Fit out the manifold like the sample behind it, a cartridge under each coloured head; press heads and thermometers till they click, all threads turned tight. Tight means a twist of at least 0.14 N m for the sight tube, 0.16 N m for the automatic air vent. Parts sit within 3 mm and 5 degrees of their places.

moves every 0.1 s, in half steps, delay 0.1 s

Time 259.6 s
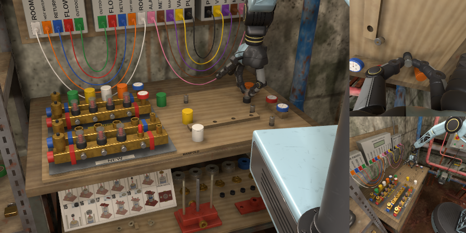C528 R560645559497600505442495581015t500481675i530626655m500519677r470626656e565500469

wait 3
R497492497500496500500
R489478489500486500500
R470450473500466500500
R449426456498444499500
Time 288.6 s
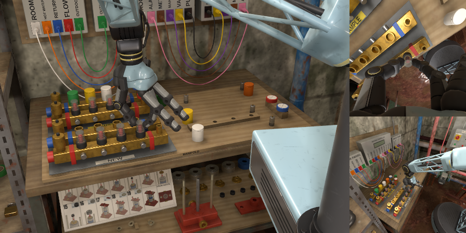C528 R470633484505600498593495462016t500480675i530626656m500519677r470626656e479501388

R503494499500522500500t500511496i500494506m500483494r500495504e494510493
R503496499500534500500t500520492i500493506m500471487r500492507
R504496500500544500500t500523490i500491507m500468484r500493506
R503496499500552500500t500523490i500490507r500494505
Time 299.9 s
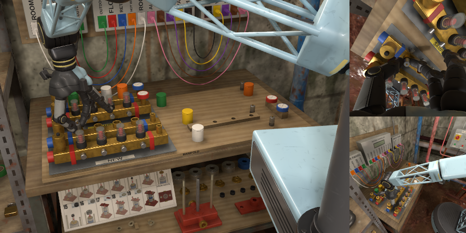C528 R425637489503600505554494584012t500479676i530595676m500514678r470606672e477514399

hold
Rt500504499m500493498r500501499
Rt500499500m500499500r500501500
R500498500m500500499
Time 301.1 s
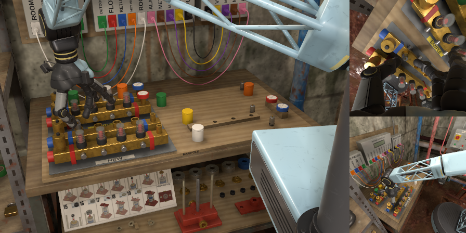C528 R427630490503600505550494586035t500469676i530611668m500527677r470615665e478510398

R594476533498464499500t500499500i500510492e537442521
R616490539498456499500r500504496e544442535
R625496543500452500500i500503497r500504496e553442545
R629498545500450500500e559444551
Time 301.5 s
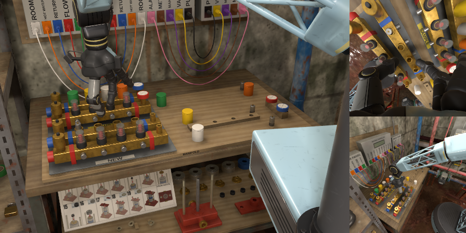C528 R448626498501600505523494597042t500466676i530623658m500531678r470621661e486497403

R631500545501450498500i500501499r500503497
R629500545501450498500
R629500545498450499500
R631498545498450499500r500503497e578464563
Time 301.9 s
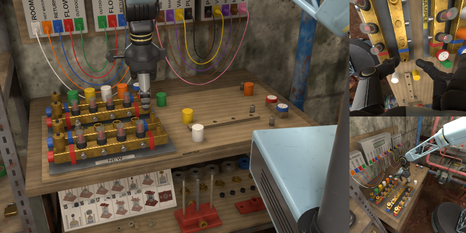C528 R476626507499600506485494599042t500466676i530625657m500531678r470620662e501485415

R631498545500450500500e579470561
R629498545500450500500r500503497
R629500545501450498500r500506494
R631500545501450498500
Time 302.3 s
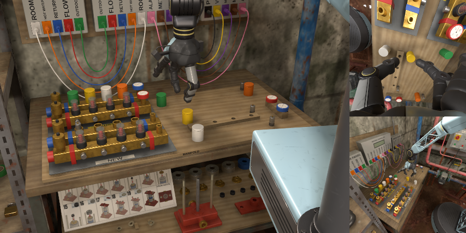C528 R501626516497600505453494588042t500466676i530625657m500531678r470618663e519478429

R629500545500450500500r500507494
R629498545498450499500e593494554
R628502546498450499500r500503497e588500550
R624514545500450500500r500503497e591510553
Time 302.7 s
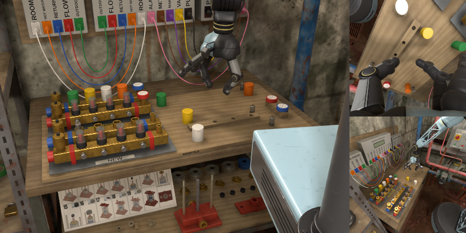C528 R533626528495600503420494560042t500466676i530624657m500531678r470623659e540474442

R620528543500454500500e590520555
R602546536500462500500r500505496e576532554
R578560526500470500500e558540549
R547550517500482500500r500503497
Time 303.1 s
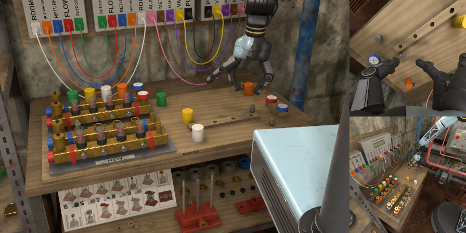C528 R557633536494600501405494531042t500466676i530624657m500531678r470623658e559479454

R523530507502492501500
R507510503
R501502498501500498500
R500500500
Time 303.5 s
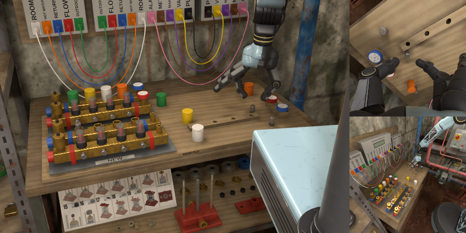C528 R561639538494600501403494525042t500466676i530624657m500531678r470625657e564484459

hold
hold
hold
R498508499t500501500m500499500
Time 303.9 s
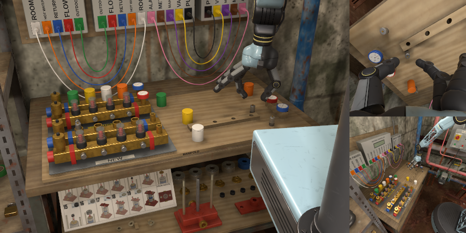C528 R562639538495600501403494525042t500466676i530624657m500531678r470625657e564484459

R498516499t500505500m500496500
R500526500
R500532500t500505500m500496500
R498534499t500505500m500496500
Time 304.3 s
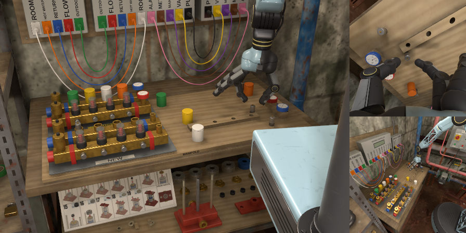C528 R561643538495600501403495525035t500470676i530624657m500528678r470625657e564486461

R498530499t500505500m500496500
R500520500t500505500m500496500
R500510500t500505500m500496500
R500504500t500504500m500496500
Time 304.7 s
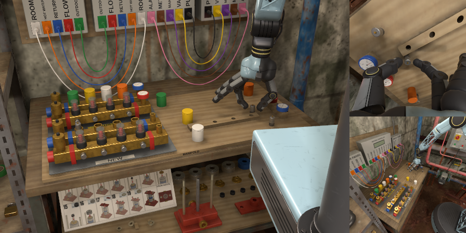C528 R561649538495600501403495525025t500475676i530624657m500524678r470625657e564490463

Rt500504500m500496500
R501500498t500504500m500496500
Rt500504500m500496500
Rt500504500m500496500
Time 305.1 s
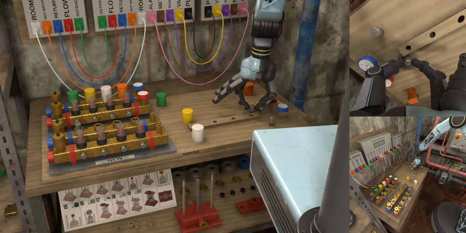C528 R561649538495600501403494525016t500480676i530624657m500519678r470625657e564491464

Rt500499500m500500501
R500500500t500503499i500499501m500496499r500498502
Rt500506497i500494505m500490496r500493506
Rt500509496i500493506m500486494
Ri500492506r500492506
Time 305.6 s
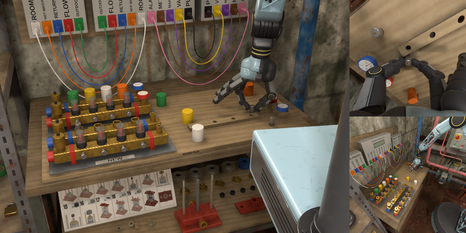C528 R561649538495600501403494525012t500481675i530622659m500517678r470621660e564491464

R500498500t500509497i500492506m500487495r500492506
R496492499i500492506r500492506
R487482495i500492505r500492505
R465458486i500492505r500492505
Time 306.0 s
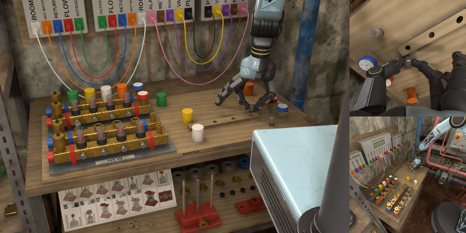C528 R560648538495600501403494525012t500482675i530612667m500517677r470612667e564490463

R440434478i500492505r500492505e459452458
R413418470500502500500i500492505r500492505e445444444
R393420462i500492505r500492505e439446437
R383440458i500492504r500493503e435460442
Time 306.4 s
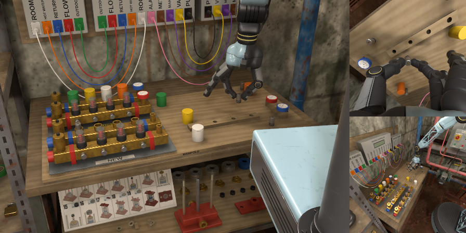C528 R548636533494600502404494526012t500482675i530604672m500517677r470604672e556481455

R378464456498502499500e433478452
R378486456e432492460
R378496456500502500500i500498501r500498501e433500463
R378500456e435504463
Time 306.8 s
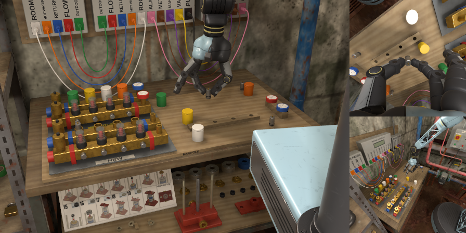C528 R519627522495600501404495527012t500482675i530596676m500517677r470597675e542475443

R376500455499502502500e435508463
R376500455499502502500
R378498456
R380498457500502500500
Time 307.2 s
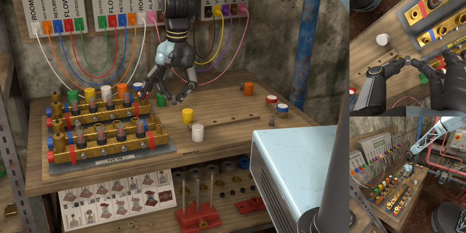C528 R492627512495600501404494529012t500482675i530595676m500517677r470595676e527476435

R378500454
R378500456499502502500e436524460
R377498458501502503500e436526460
R381500457
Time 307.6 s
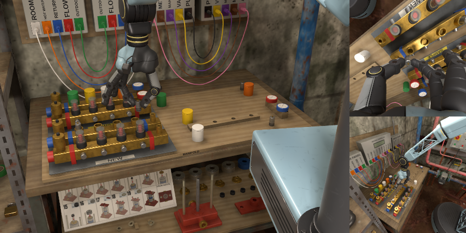C528 R465627502495600501405494530011t500482675i530595676m500517677r470595676e513481427

R387500460500502500500
R408506466500502500500
R429510474
R459516484
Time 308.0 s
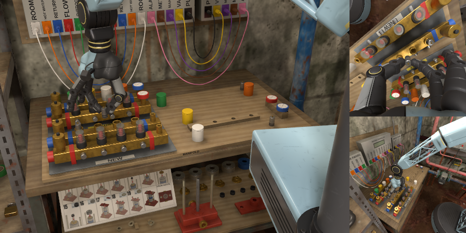C528 R442628494495600501405495532011t500482675i530595676m500517677r470595676e502488420

R481518494
R494514498
hold
hold
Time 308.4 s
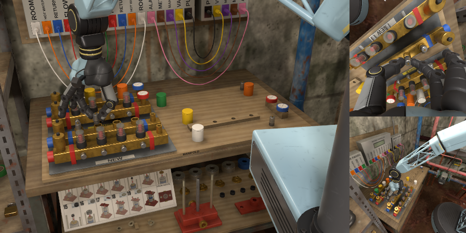C528 R438631492495600502405495532011t500482675i530595676m500517677r470595676e498492419

hold
hold
hold
R504502501
R506504502
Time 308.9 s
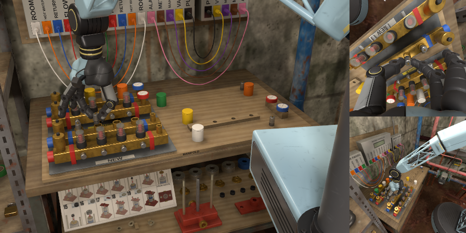C528 R438631492494600502405494531011t500482675i530595676m500517677r470595676e499491419

R504508501
R500508500
R500508500
R502508501
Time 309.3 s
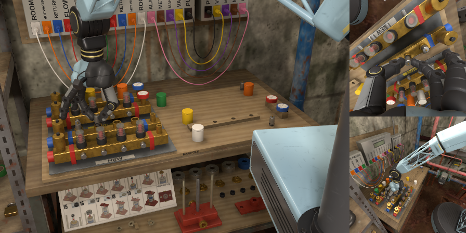C528 R438633493495600502405494531011t500482675i530595676m500517677r470595676e499492420

R502508501
R500508500
R500510500
R500510500
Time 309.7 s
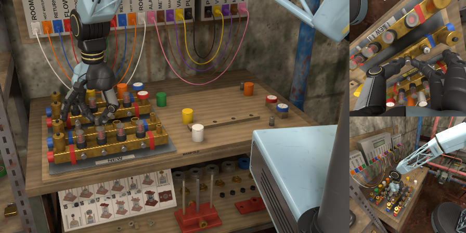C528 R438635493495600502405494531011t500482675i530595676m500517677r470595676e498493420

R502508501
R503506499
R501504498
hold
